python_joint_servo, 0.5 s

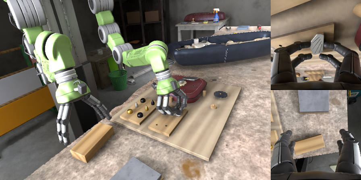R joints 17 -29 75 79 130 134 -152, 481 -322 135, 31 -9 -94, -10 -99 7, 126, tips 18 -74 147, 18 74 147, -18 74 147, -18 -74 147. L joints -21 14 31 63 145 105 63, 622 -6 33, 35 -10 -93, 27 96 0, 31, tips 19 26 130, 18 -20 130, -18 -17 131, -18 17 131. Torso joints 750. Base. Camera 899 -543 472, -59 66 -47, 78 61 -12
right.servo_j([0.302, -0.505, 1.311, 1.375, 2.277, 2.339, -2.652])
right.gripper.move(0.126)
right.move_thumb(0.018, -0.074, 0.147)
right.move_index(0.018, 0.074, 0.147)
right.move_middle(-0.018, 0.074, 0.147)
right.move_ring(-0.018, -0.074, 0.147)
left.servo_j([-0.374, 0.247, 0.535, 1.100, 2.530, 1.829, 1.094])
left.gripper.move(0.031)
left.move_thumb(0.019, 0.026, 0.130)
left.move_index(0.018, -0.020, 0.130)
left.move_middle(-0.018, -0.017, 0.131)
left.move_ring(-0.018, 0.017, 0.131)
torso.move(0.750)
base.move(0.000, 0.000, 0.000)

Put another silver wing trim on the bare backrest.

right.servo_j([0.301, -0.504, 1.311, 1.375, 2.277, 2.340, -2.652])
left.servo_j([-0.373, 0.246, 0.532, 1.100, 2.533, 1.822, 1.096])
left.gripper.move(0.032)
left.move_thumb(0.019, 0.027, 0.131)
left.move_index(0.018, -0.021, 0.130)
left.move_middle(-0.018, -0.008, 0.131)
left.move_ring(-0.018, 0.008, 0.131)
